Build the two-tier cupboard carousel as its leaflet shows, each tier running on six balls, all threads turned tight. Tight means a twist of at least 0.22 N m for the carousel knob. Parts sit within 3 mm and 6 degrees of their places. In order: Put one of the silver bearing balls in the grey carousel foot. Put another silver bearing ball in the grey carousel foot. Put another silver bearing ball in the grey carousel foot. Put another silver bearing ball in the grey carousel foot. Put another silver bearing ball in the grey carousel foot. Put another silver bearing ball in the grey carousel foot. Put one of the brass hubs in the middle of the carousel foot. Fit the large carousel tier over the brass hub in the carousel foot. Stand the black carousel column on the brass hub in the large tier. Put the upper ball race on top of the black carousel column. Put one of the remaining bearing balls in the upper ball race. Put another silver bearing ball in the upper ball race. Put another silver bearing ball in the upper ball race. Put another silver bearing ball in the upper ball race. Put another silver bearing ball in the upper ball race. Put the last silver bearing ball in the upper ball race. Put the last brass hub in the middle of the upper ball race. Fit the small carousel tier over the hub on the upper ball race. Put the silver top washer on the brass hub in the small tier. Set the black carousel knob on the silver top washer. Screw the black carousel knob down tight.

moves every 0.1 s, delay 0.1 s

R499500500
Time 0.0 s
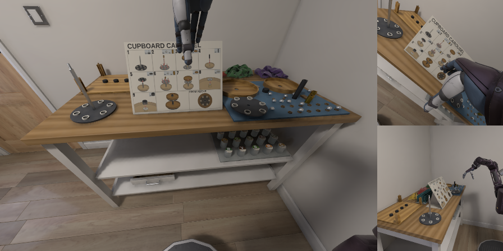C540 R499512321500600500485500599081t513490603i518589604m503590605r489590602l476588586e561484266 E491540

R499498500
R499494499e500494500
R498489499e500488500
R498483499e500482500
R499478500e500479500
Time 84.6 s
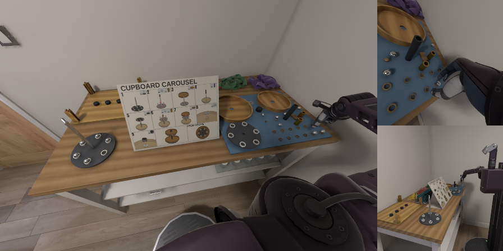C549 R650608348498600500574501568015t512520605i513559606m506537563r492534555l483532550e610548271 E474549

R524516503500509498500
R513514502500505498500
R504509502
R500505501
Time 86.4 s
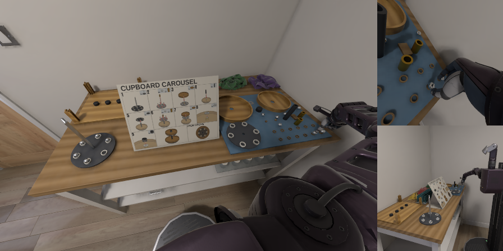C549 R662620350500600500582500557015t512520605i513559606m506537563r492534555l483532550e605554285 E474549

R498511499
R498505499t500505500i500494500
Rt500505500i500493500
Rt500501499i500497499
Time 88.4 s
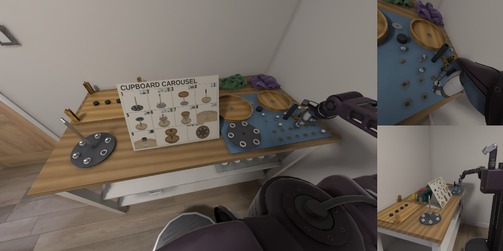C549 R626607349486599496557511581007t512526604i513552606m506537553r492535548l482533544e611547266 E474549

R438490497499483506500
R438491497499482505500e500501500
R437493496499482504500e500504502
R437494496499483504500
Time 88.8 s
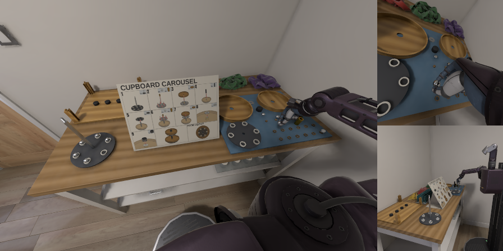C549 R602603348481598491536515592007t512526604i513552606m506537553r492535548l482533544e611546263 E474549

R437494495499483504500
R438495495498483503500
R437496494498482503500
R437496494499483503500
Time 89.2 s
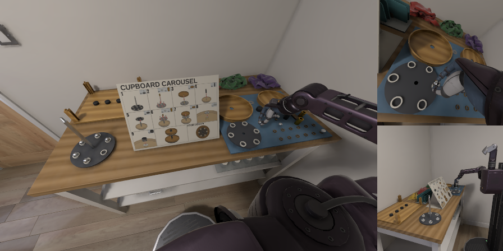C549 R578600346480597486513517598007t512526604i513552606m506537553r492535548l482533544e611547267 E474549

R437496494499483502500
R438496493499483502500
R438497493499483502500
R439497492500484502500
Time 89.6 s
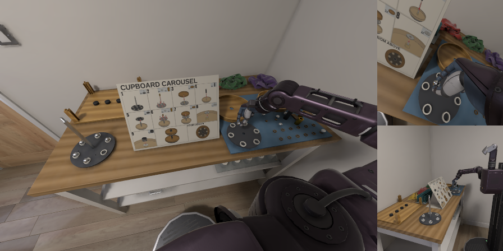C549 R554599343481596480489518598007t512526604i513552606m506537553r492535548l482533544e608548277 E474549

R440497492500484502500
R439497491500484502500
R439498491501484502500
R438498490502484502500
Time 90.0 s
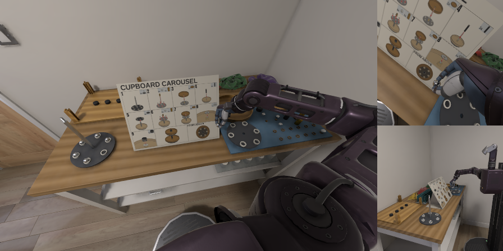C549 R527598339485596475464518592007t512526604i513552606m506537553r492535548l482533544e599552296 E474549

R439498489502485502500e469506540
R439497488503485502500t502511497i501489496m500501500r500501499l500501499e464504539
R440497487503485502500e460503537
R440498486504486502500
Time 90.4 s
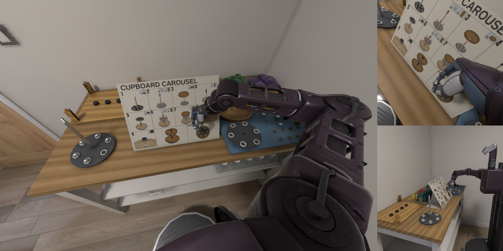C549 R505597335487596475447515584007t513526604i513552606m506537553r492535548l482534544e589554308 E474549

R440498486505486502500
R441499486506486502500
R441500486507486502500
R440501485508487501500e445504522
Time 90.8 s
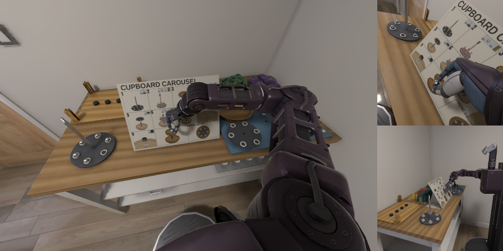C549 R482597330490597479431509572007t513525605i513552605m506538553r492535547l482534543e570556322 E474549

R440502485508488501500e445501518
R440503486508488501500
R441505486508488501500
R441508488508489500500
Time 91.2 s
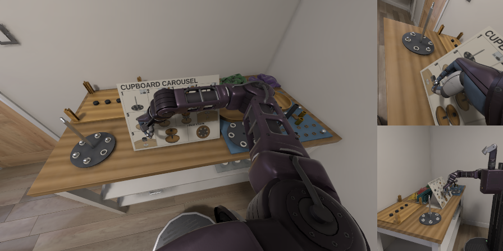C549 R455597324492599489418500558007t513525605i513552605m506538553r492535547l482534543e542558330 E474549

R441511490508490500500
R442514492507492499500
R446517495505493499500
R450519497503494498500e452507488
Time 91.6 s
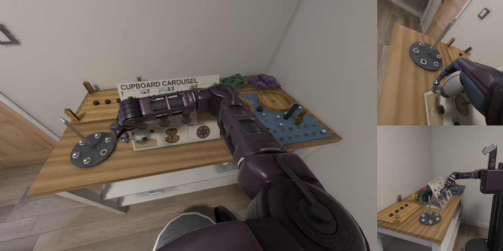C549 R435601321494600497412497547007t513525605i513552605m506538553r492535547l482534543e524560329 E474549

R455520499502495498500e456506486
R460521501502496498500e461506485
R465521502502497499500
R471520502501498499500
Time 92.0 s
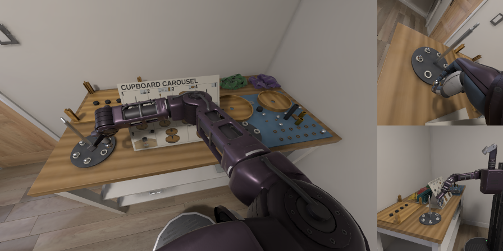C549 R416610321498600499408499540007t513525605i513552605m506538553r492535547l482534543e506563324 E474549

R476520502500498499500
R482519503
R488518503500499500500
R493515502t500506499i501494499
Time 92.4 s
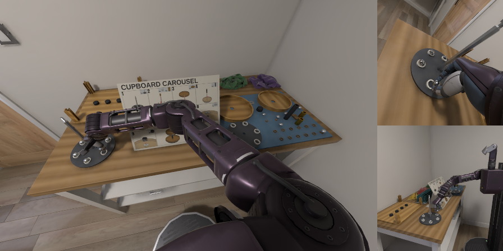C549 R406617321500600499407500537007t513525605i513552605m506538553r492535547l482534543e495567318 E474549

R497512500t499500500i500499500
R499508499t500498500i500502500
Rt500496500i500504500
Rt501495499i500506499m500500502r500500501l500500501
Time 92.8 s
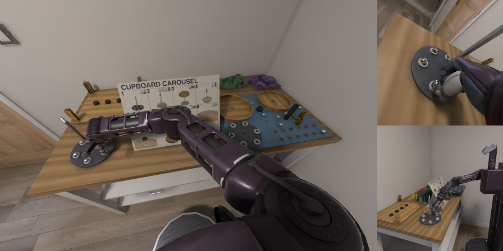C549 R404623322500600499407500537010t513524605i513553606m506538553r492535547l482534543e493570315 E474549

Rt500496500m500499505r500498503l501498502
Rt500498500i500503500r500499505l500499504
Rm499500505r500499503
Rm499500504r500500502l500500502
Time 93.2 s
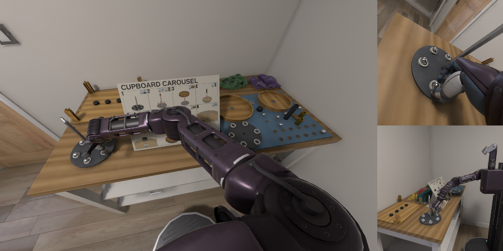C549 R404623322500600499407500537016t513519605i513559605m506537557r492534550l482533545e493570315 E474549

R501500499m499499504r500500502l500500501
R503500499i500499500m500499503l500500501
Rl500500501
Rr500500502l500500501
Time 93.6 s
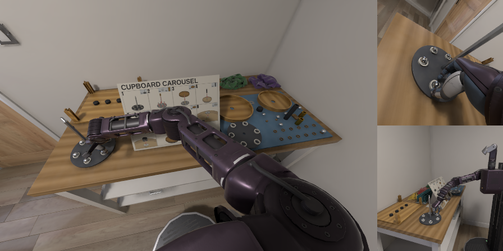C549 R405623322500600499407500537016t513519605i513559606m505536561r492534553l482533547e493570316 E474549

Rl501500501
Rr500500502l501500501
Rl500500501
R502493498l500500501
R506482498500501500500l500500501
R517472497498504502500
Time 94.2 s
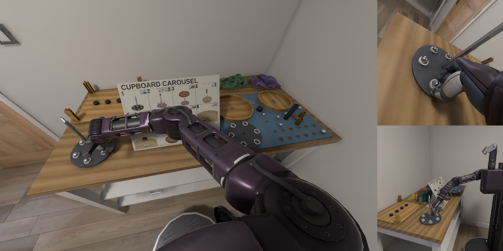C549 R405622322500600499407500537016t513519605i513559606m505536562r492534555l482533549e494570316 E474549

R530466496495506504500i500501500e534484522
R542465496493508506500t500497500i500503500
R549467496493510506500
R553470498492512506500t499497500
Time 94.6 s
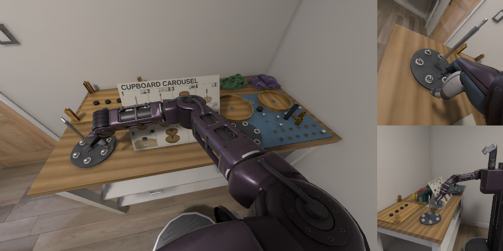C549 R415610321494600494410497543017t513519605i513560606m505536562r492534555l482533550e506564324 E474549

R555472500491512506500
R555475504491513505500
R556477507491513504500e559491505
R556480510491514503500
